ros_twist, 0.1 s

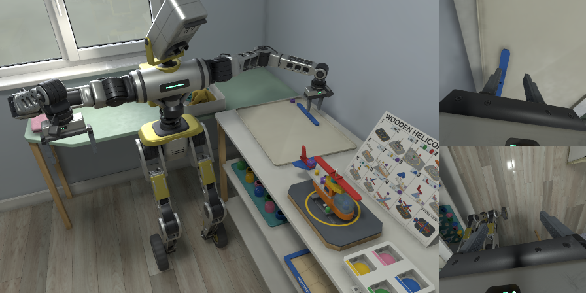R 330 -399 339, 0 0 -100, 0 -100 0, 110. L 87 706 100, -13 3 -99, -19 -98 0, 46. Base. Camera 1280 -310 917, -76 32 -57, 41 91 -4

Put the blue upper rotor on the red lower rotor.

right_twist: {linear: {x: 0.000, y: 0.000, z: 0.000}, angular: {x: 0.00, y: 0.00, z: 0.00}}
right_gripper: {position: 0.110}
left_twist: {linear: {x: -0.145, y: 0.086, z: -0.028}, angular: {x: 0.00, y: 0.10, z: -0.03}}
left_gripper: {position: 0.046}
cmd_vel: {linear: {x: 0.000, y: 0.000}, angular: {z: 0.00}}
